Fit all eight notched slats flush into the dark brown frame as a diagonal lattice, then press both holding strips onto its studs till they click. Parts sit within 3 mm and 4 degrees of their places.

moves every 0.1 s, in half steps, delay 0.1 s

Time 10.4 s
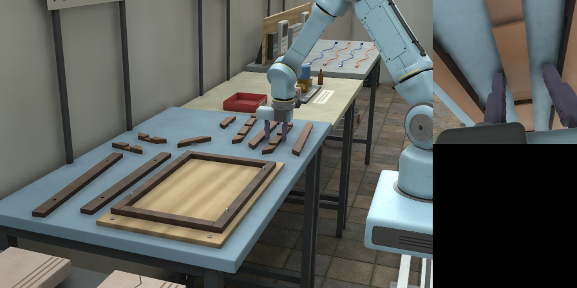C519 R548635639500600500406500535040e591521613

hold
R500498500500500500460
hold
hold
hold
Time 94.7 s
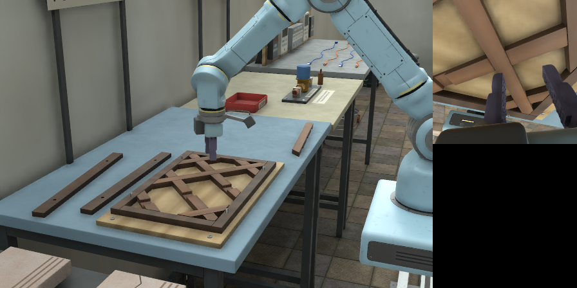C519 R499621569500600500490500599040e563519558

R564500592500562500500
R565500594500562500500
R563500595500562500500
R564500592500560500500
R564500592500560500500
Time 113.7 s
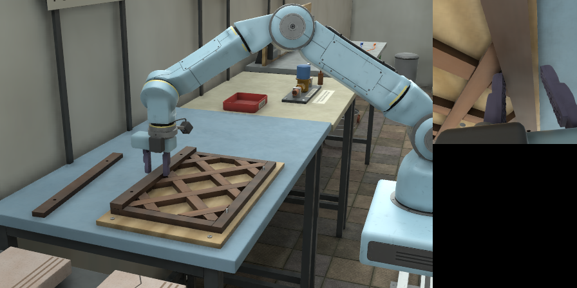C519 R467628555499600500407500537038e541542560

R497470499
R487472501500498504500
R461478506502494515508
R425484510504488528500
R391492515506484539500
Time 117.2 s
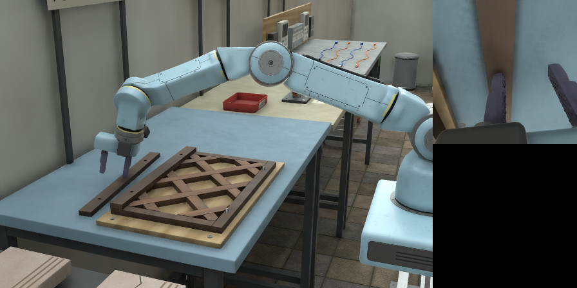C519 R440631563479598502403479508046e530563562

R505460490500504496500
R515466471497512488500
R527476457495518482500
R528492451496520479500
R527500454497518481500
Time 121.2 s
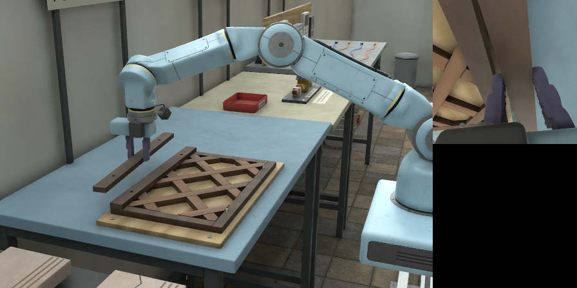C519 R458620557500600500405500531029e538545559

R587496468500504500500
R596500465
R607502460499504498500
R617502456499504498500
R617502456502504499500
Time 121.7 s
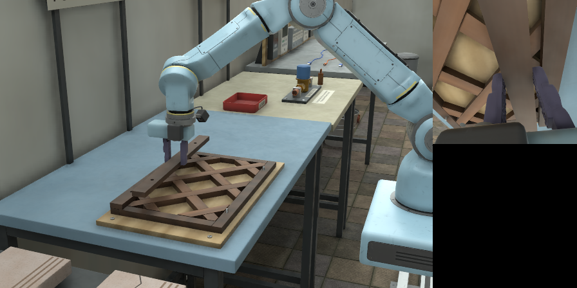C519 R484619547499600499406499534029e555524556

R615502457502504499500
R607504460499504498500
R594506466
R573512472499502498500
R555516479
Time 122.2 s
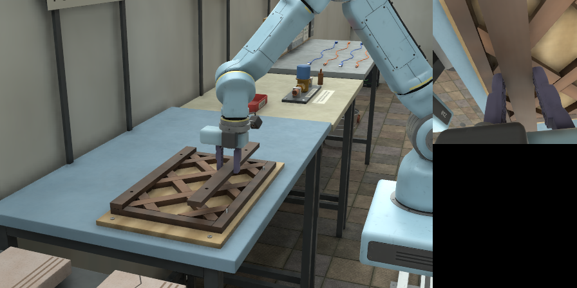C519 R513621536499600500407500537029e570513551

R535520487
R515520493
R503514498
hold
hold
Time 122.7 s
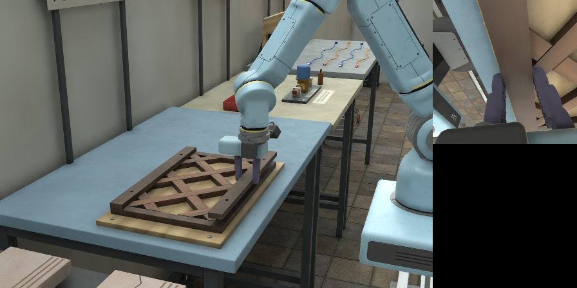C519 R519625534500600499407500537029e570513550

hold
R498502501
R498506501501502502500
R498508501
R501508502503500501500
R501508502
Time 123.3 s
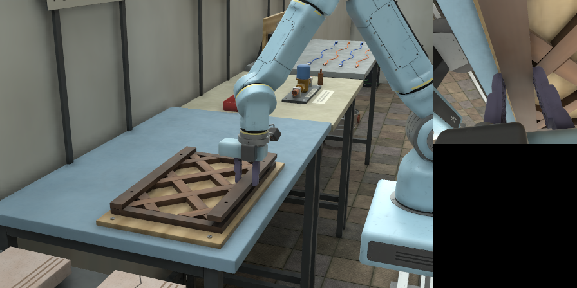C519 R519627534499600501408499538029e569513549

R500508500
R500508500
R500508500
hold
R499502498
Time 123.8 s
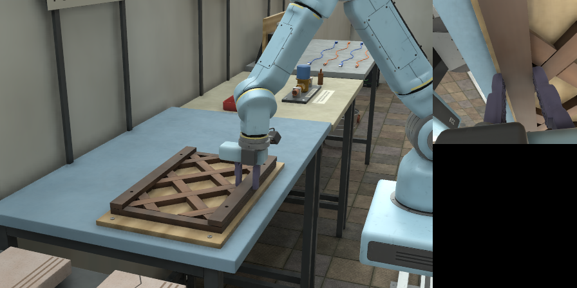C519 R519629534500600501408499538029e568514549

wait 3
R500506500
R500512500
R500514500
R500518500
R500520500
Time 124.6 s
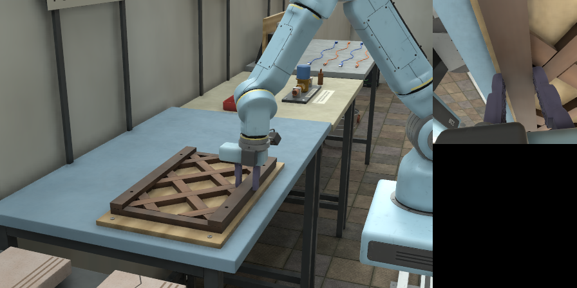C519 R519629534499600501408499538029e567514548

R500522500
hold
R500522500
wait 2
R500514500
R500506500
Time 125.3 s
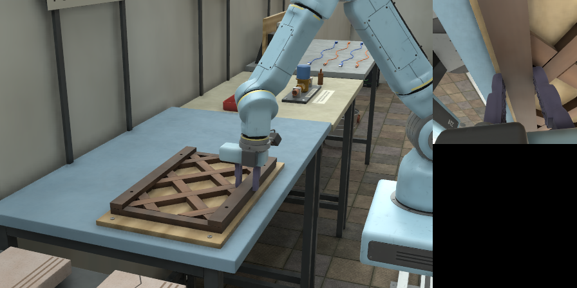C519 R519629534498600501407498538029e568514548

R500500500
R500496500
hold
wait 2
R500500500
hold
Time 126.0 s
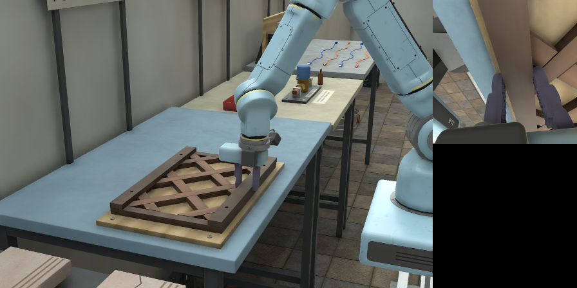C519 R519629534499600501407499538029e568515548

hold
hold
R500500500500500500510
R500500500500500500509
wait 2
R500498500
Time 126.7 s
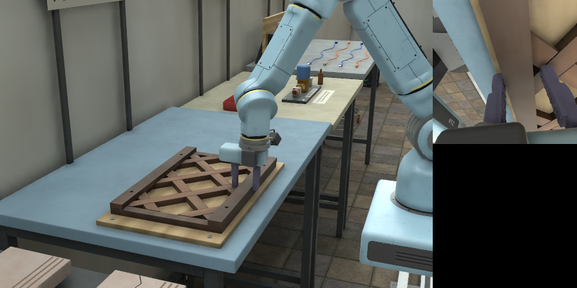C519 R519629534499600501407499538038e568514548

R502494499
R502488499
R503478498
R502466499
R502452499
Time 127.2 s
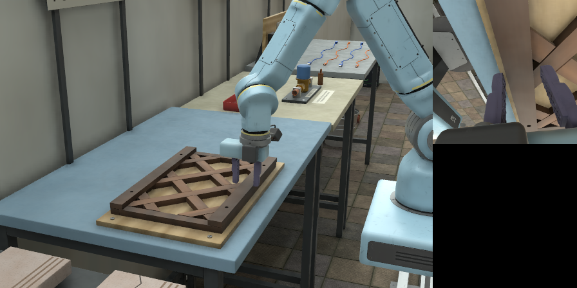C519 R520624534499600501407499538038e571512549

R500442500499500498534
R500426500
R498420501
R500432500
R500454500
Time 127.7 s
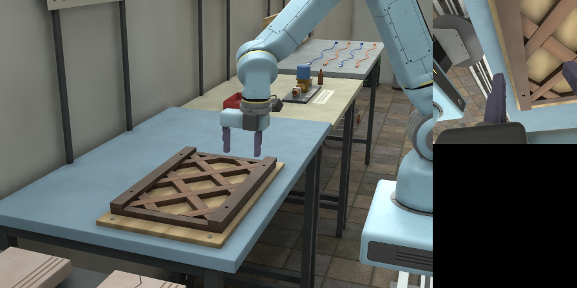C519 R520605534499600501407499538072e583506549

R500478500500500500500
hold
hold
hold
hold
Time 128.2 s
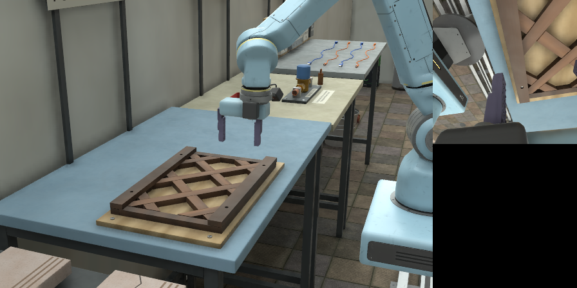C519 R520603534499600501407499538072e585505549

hold
hold
hold
hold
hold
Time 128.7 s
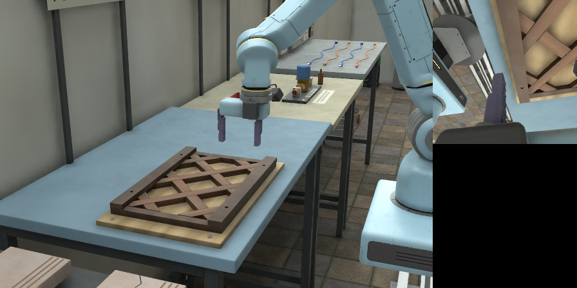C519 R520603534499600501407499538072e585505549

done
